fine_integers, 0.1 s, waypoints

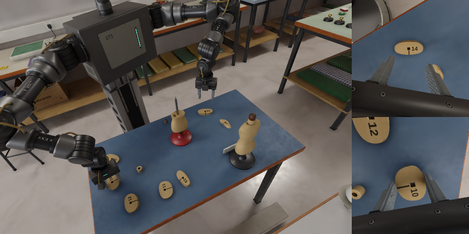R 409 -406 35, 1 0 -100, -26 -97 -1, 54. L 430 239 123, 0 0 -100, 87 49 0, 62. Base. Camera 947 -413 809, -55 44 -71, 70 70 -11
40947,-40563,3533,-31104,4093,-130,5371,42975,23912,12273,-15809,-27134,16,6249,0,0,0

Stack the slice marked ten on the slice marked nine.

41062,-38395,8266,-31260,2223,-56,4987,42982,23887,12298,-15873,-27104,68,6249,-92,0,4
